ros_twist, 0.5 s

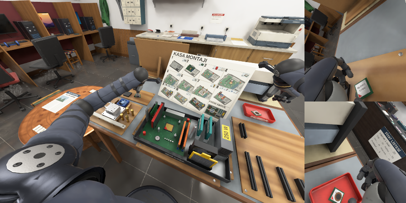R 747 -343 898, 0 1 -100, 56 -83 0, 25, tips 17 19 106, 16 75 108, 6 44 74, -10 40 66, -21 39 60. L 573 368 831, -13 21 -97, -83 -56 -1, 28, tips 16 -17 106, 16 -77 108, 6 -43 74, -10 -40 66, -22 -40 60. Base. Camera 125 36 1262, 66 32 -68, 44 -90 0

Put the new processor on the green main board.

right_twist: {linear: {x: 0.000, y: 0.000, z: 0.000}, angular: {x: 0.00, y: 0.00, z: 0.00}}
right_gripper: {position: 0.025}
right_thumb: {thumb_x: 0.000, thumb_y: 0.000, thumb_z: 0.000}
right_index: {index_x: 0.000, index_y: 0.000, index_z: 0.000}
right_middle: {middle_x: 0.000, middle_y: 0.000, middle_z: 0.000}
right_ring: {ring_x: 0.000, ring_y: 0.000, ring_z: 0.000}
right_little: {little_x: 0.000, little_y: 0.000, little_z: 0.000}
left_twist: {linear: {x: 0.000, y: 0.001, z: -0.025}, angular: {x: 0.00, y: 0.00, z: 0.00}}
left_gripper: {position: 0.028}
left_thumb: {thumb_x: 0.000, thumb_y: 0.000, thumb_z: 0.000}
left_index: {index_x: 0.000, index_y: 0.000, index_z: 0.000}
left_middle: {middle_x: 0.000, middle_y: 0.000, middle_z: 0.000}
left_ring: {ring_x: 0.000, ring_y: 0.000, ring_z: 0.000}
left_little: {little_x: 0.000, little_y: 0.000, little_z: 0.000}
cmd_vel: {linear: {x: 0.000, y: 0.000}, angular: {z: 0.000}}
